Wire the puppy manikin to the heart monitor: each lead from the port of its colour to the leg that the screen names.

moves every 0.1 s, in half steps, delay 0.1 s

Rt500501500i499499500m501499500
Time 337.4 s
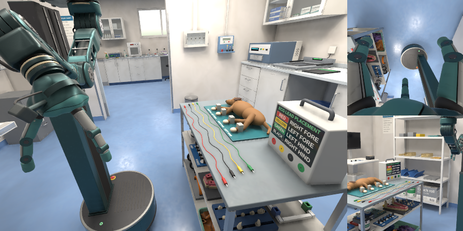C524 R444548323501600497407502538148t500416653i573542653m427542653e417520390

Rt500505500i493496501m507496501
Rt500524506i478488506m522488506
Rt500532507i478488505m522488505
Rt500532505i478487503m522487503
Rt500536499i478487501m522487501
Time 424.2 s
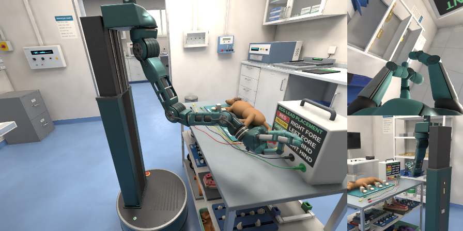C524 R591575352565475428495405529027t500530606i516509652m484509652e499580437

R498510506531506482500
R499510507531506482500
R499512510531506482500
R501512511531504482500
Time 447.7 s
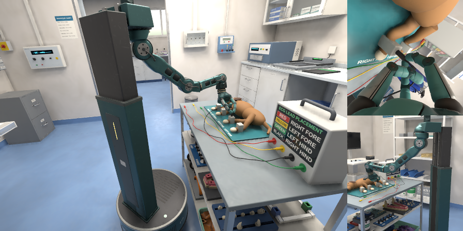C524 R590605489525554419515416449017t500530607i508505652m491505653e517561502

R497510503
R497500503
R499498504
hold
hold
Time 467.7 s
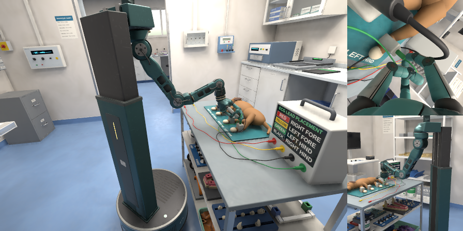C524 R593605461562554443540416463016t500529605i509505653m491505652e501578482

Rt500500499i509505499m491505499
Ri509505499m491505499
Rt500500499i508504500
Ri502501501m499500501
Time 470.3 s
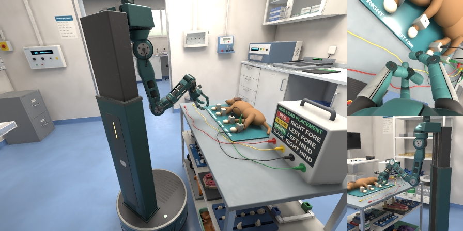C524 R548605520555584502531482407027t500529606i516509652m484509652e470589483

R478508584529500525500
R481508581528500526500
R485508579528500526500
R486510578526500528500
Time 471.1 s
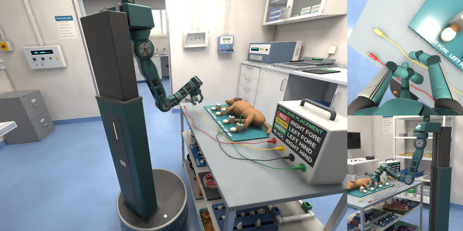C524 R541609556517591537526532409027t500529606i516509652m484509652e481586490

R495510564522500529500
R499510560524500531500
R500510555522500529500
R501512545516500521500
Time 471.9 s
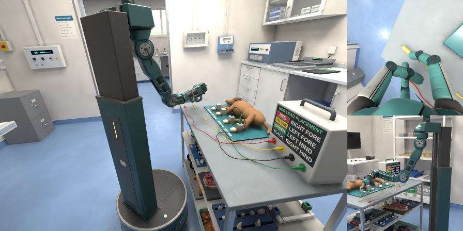C524 R539612575491583555513556418027t500529606i516509652m484509652e490582496

hold
R500504503
R497524519
R494544534500498500500
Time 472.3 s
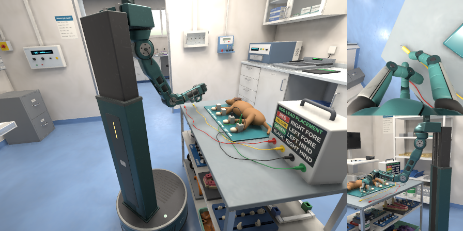C524 R539615576492583555513556418027t500529606i516509652m484509652e490581497

R494542532
R497530519
R498516509
R499508504
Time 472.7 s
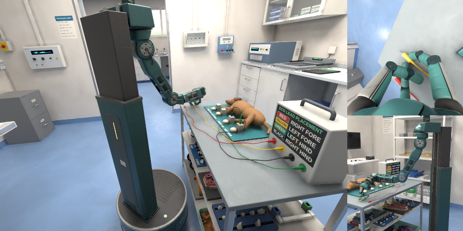C524 R538622581491583555514556418027t500529606i516509652m484509652e491580499

hold
R500502500
hold
hold
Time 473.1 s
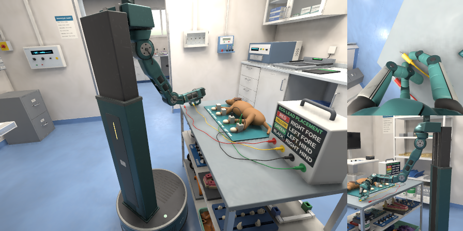C524 R538622581491583555514556418027t500529606i516509652m484509652e491580499

hold
hold
Ri491495500m509495500
hold
hold
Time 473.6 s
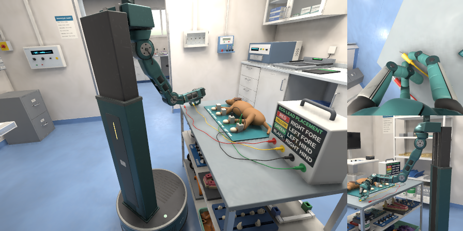C524 R538622581491583555514556418021t500529606i512507653m488507653e491580499

Ri492496498m508496498
Ri489494496m511494496
Ri486492494m513492495
Rt500500499i484491492m515491493
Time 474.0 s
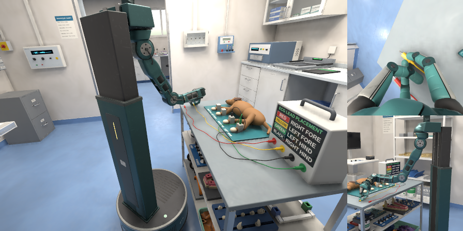C524 R538622581491583555514556418019t500529606i510506655m490506655e491580499

Rt500500498i482490489m517490490
Rt500500499m518490489
hold
hold
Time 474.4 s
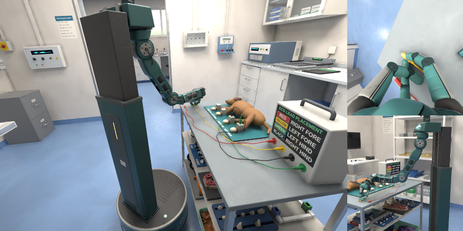C524 R538622581491583555514556418017t500529605i509505654m490506655e491580499

R500494500
R500482500
R500464500
R500452500
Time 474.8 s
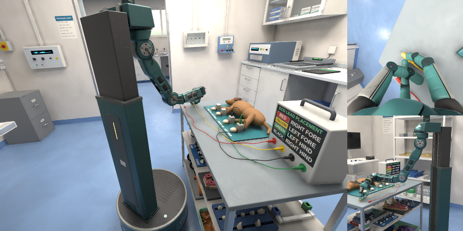C524 R538618581491583555514556418017t500529605i509505654m491505655e490580499

R500466500
hold
hold
hold
hold
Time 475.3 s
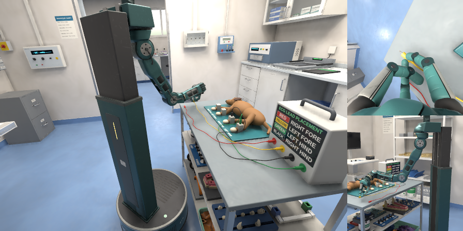C524 R538614581491583555514556418017t500529605i509505654m491505655e491580499

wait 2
R507490498493500496500
R515480492482498493500
R528472482474498491500
R541468474469498490500
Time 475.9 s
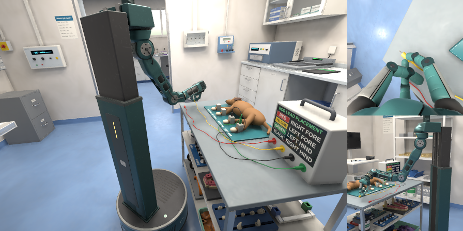C524 R541611580494588547516548414017t500529605i509505654m491505655e494578502

R547466469468498488500
R550470464465498489500
R549472461465496489500
R548476462467496490500
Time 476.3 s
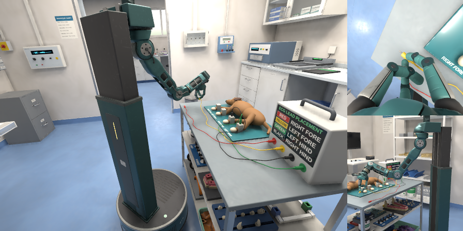C524 R551604572501597524521523405017t500529605i509505654m491505655e503571507

R547478461465496489500
R544480461465496489500
R541482461468496488500
R539486460467496490500
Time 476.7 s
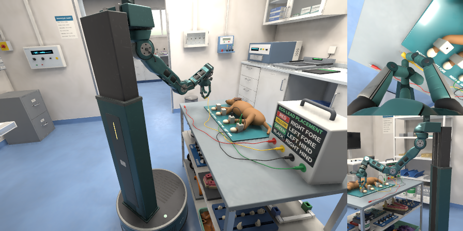C524 R562600562509600499525496403017t500529605i509505654m491505655e510563512

R536490457467496490500
R536490457467496490500
R534494458465494489500
R532496456465494489500
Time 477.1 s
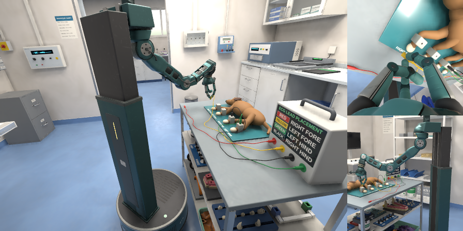C524 R571597552517595474526470408017t500529605i509505654m491505655e514557516

R529498454467494490500
R529498454467494490500
R528502452467494490500
R525506453467494490500
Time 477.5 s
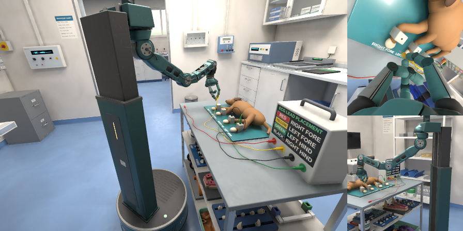C524 R577597541526584452527446421017t500529605i509505654m491505655e515554518

R522510450465494491500
R520512449465492491500
R518516452467492490500
R514520456469494490500
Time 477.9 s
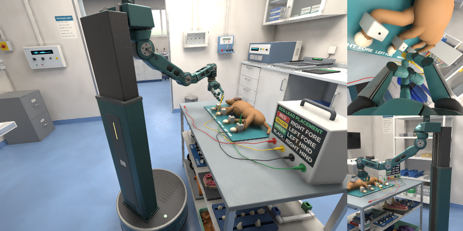C524 R583599529534566433526425439017t500529605i509505654m491505655e514555518

R510518469480496493500
R504516483491498498500
R501510493
hold
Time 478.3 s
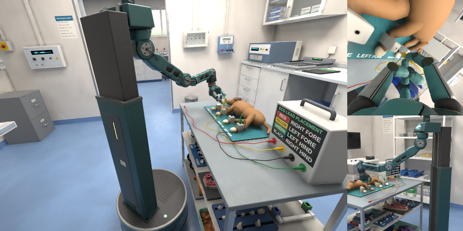C524 R584602523538556426524417450017t500529605i509505654m491505655e513556518

R499500502500500500500
hold
hold
hold
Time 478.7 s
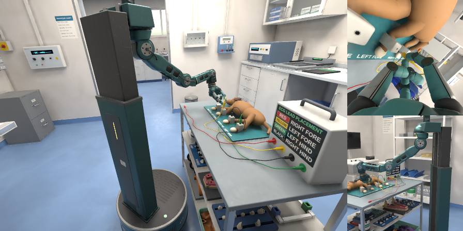C524 R584602523538556426524417450017t500529605i509505654m491505655e513556518

hold
hold
R500504500
R500508500498500499500
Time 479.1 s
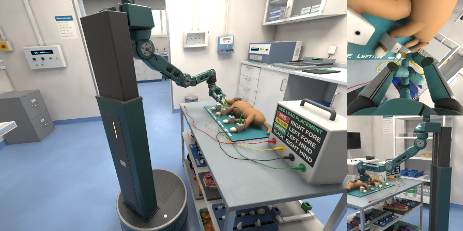C524 R584603523538556426524417450017t500529605i509505654m491505655e513556518

R500508500
R500506500
R500506500
R500506500
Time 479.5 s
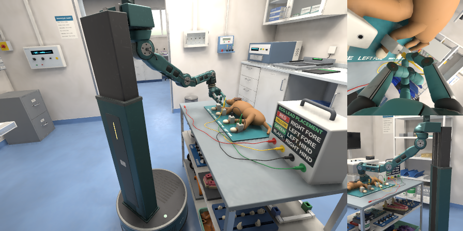C524 R584604523538555426524417450017t500529605i509505654m491505655e513556518

R500504500
R500504500
R500504500
R500506500
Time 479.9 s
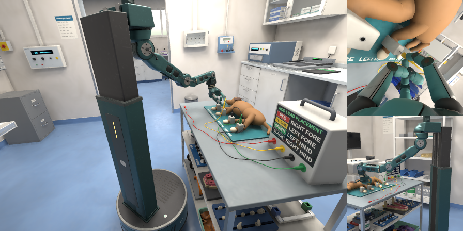C524 R584605523538555426524417450017t500529605i509505654m491505655e513556518

R500506500
R500508500
R500508500
R500508500
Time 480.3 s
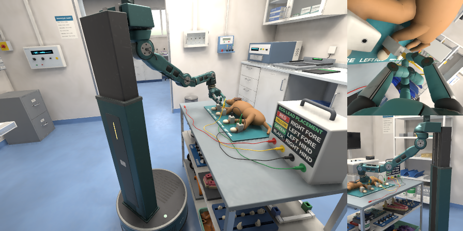C524 R584606523538555426524417450017t500529605i509505654m491505655e513556518

hold
hold
Rt500500501i506503500m494503500
Ri510506500m490506500
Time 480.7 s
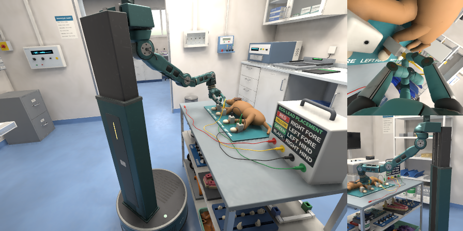C524 R584606523538555426524417450018t500529605i510506654m490506654e513556518

Rt500500501i509505499m491505499
Ri507504500m493504500
Rt500500499i501501500m499501500
Rt500500498m501500499
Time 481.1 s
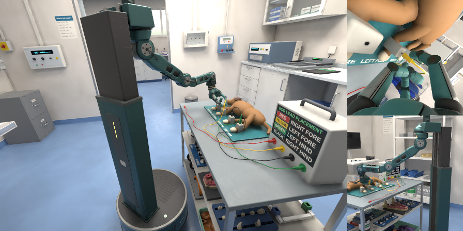C524 R584607523538555426524417450030t500529605i518510654m482510654e513556518

R500500500i499499499
hold
Rt500500501
hold
Rt500500502
hold
R501498498
R505484491500498503500
R509472484
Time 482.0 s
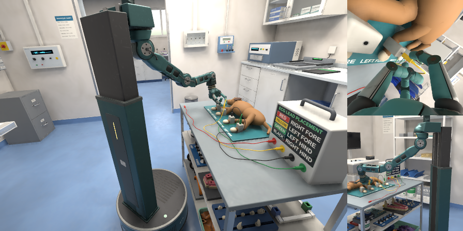C524 R585605522538556426525417450029t500530606i517510653m483510653e514556518

R506480487
hold
R500500500
hold
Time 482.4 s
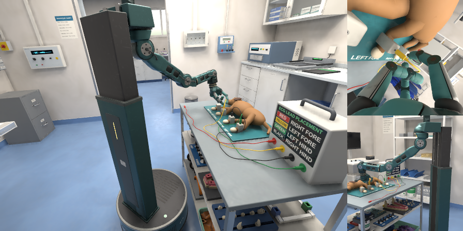C524 R586603521538556426526417450029t500529607i517510653m483510653e514556517

Ri491495500m508495500
Ri489494499m511494499
Ri490494498m510494498
hold
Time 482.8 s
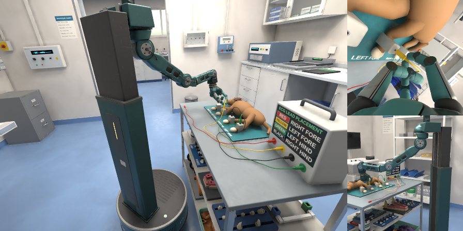C524 R586603521538556426525417450018t500530606i510506653m490506653e514556517

Ri492496497m509495496
Ri489494495m513493494
Rt500500499i486492493m515492493
Rt500500498i484491491m516491492
Ri482490489m517490489
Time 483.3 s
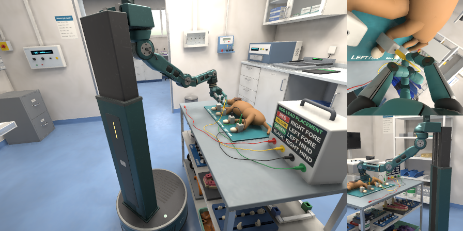C524 R586603521538556426525417450016t500530605i509505653m491505654e514556517

Ri482489488m518489488
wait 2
R499504502
R497504503
R497508503
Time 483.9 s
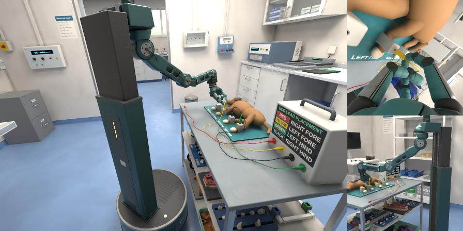C524 R586603521538556426525417450016t500529605i509505653m491505653e514556517

R499512502
R500514500
R498518499
R498522499
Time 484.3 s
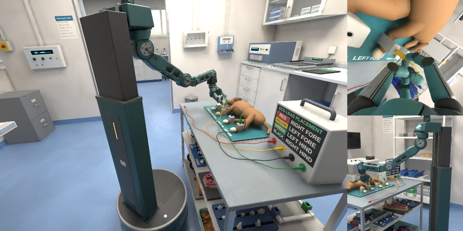C524 R586603521539555426525417450016t500529605i509505653m491505653e514556517

R498524499
R501524498t500500501i495497496m506497496
R500524500i492496494m508495493
R498524499t500500502i490494493m511494493
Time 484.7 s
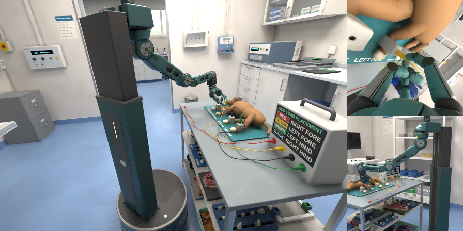C524 R586605521539555426524416451018t500530605i509505652m490506653e514555518

Ri487492491m515491490
Ri484491491m516491491
Ri485491492m516491492
hold
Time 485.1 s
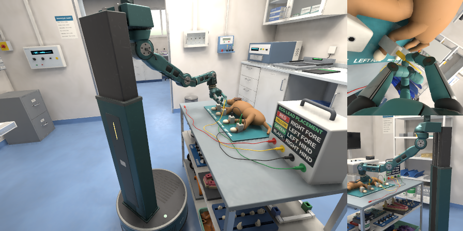C524 R586605521539555426524416451017t500530607i509505652m490506652e514556517

hold
R500510500
R498500499
R498500499
hold
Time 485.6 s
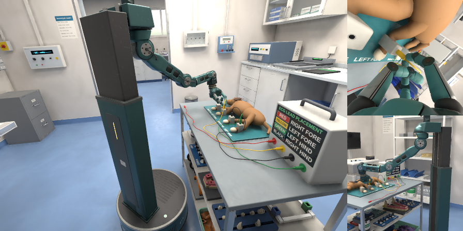C524 R586605521538556426525417450017t500530607i508505652m491505653e514556517

hold
Ri509505499m491505500
hold
Ri509505499m491505499
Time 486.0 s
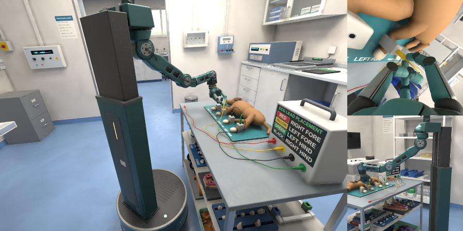C524 R585605521538556426526417450023t500529607i513507651m486508652e514556517

Rt500500498i507504500m495503500
R500498500i501501501m500500501
Ri498499501m502499500
hold
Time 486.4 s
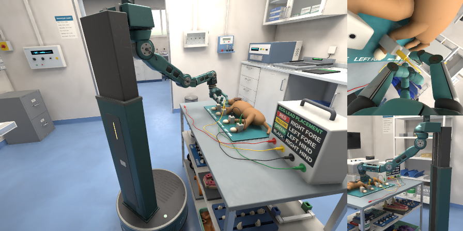C524 R585605521538556426525417450030t500530605i518510652m483510653e514556517

hold
Rt500500501
Rt500500502
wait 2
R497494513507502504500
R492488525516504506500
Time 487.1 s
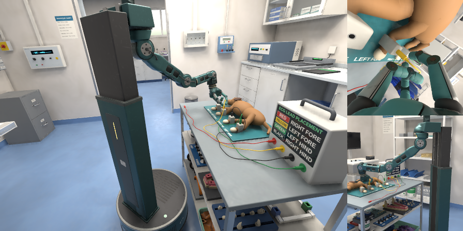C524 R585604522537558427526418448028t500530607i516509652m484509652e514556517

R486482538526506506500
R482480548532506509500
R479482553533508510500
R473486550533508510500
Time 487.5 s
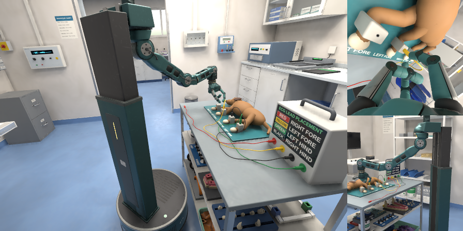C524 R581601533530575441528434430027t500530607i516509652m484509652e515555517

R467490548536508510500
R462494547536508510500
R457498544533508510500
R452502543535508511500
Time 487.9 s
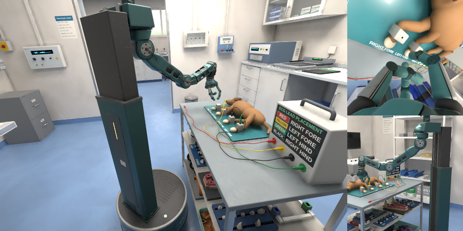C524 R572600544521590461527457414027t500530607i516509652m484509652e513559515

R446508541535506511500
R445510537535506511500
R439512535535508511500
R436514532536508510500
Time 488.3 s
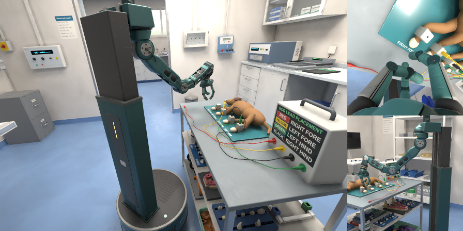C524 R560602553512598486525484405027t500530607i516509652m484509652e506567510

R433518529536506510500
R430518527535506511500
R424520524535506511500
R422522520535504511500
